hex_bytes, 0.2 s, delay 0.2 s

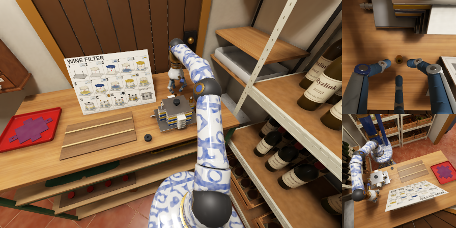R 29 528 684, 1 100 -1, -98 1 20, 41, tips 0 -29 147, 25 14 146, -25 15 147. Base. Camera 593, 0 74 67, 100 0 0

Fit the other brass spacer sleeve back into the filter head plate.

8077F4901800800800CDD80082080B7F680580B8117F780B800800800
